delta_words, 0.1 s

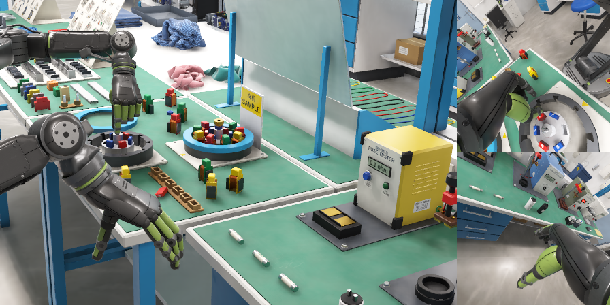R -123 541 902, 1 100 1, 100 -1 3, 96, tips 15 -12 123, 21 106 124, 4 106 125, -13 107 122, -28 104 102. L -274 624 1676, -12 99 -4, -28 0 96, 13, tips 15 -27 125, 15 -67 126, 7 -43 73, -10 -40 65, -21 -39 59. Base. Camera 733, 1 38 93, 100 -3 0

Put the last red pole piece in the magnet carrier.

R right 0 L right 30 down 14 near 41 tipnear 2 ccw 13 tipleft 6 open 2t500502500i500499499m499500501r500500501l500500501 B500500500
